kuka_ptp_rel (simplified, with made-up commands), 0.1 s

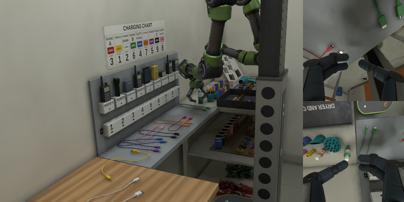R joints 9 -26 133 -37 -87 -99, 336 -323 200, 23 1 -97, 0 100 1, 21, tips 0 -20 130, 12 18 131, -12 18 131. L joints -44 12 78 38 -104 90, 331 -100 88, -10 17 -98, -79 -61 -2, 21, tips 0 19 130, 12 -18 131, -12 -19 131. Torso joints 816. Base. Camera -357 1669 646, 48 -83 -27, -87 -48 -6

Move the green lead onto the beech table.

L: PTP_REL {A1 -1.51, A2 1.82, A3 -4.35, A4 0.55, A5 6.47, A6 3.43}
L: GRIP(20.4)
